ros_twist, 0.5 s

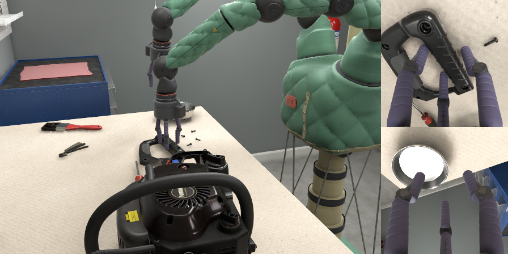R 630 -232 158, 2 -23 -97, 98 18 -2, 63. L 664 19 23, 0 0 -100, -98 -18 0, 53. Camera 895 1092 504, -26 -89 -36, -96 28 -1

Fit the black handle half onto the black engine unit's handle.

right_twist: {linear: {x: 0.001, y: 0.000, z: 0.000}, angular: {x: 0.00, y: 0.00, z: 0.00}}
right_gripper: {position: 0.063}
left_twist: {linear: {x: 0.000, y: 0.001, z: 0.017}, angular: {x: 0.00, y: 0.00, z: 0.00}}
left_gripper: {position: 0.034}
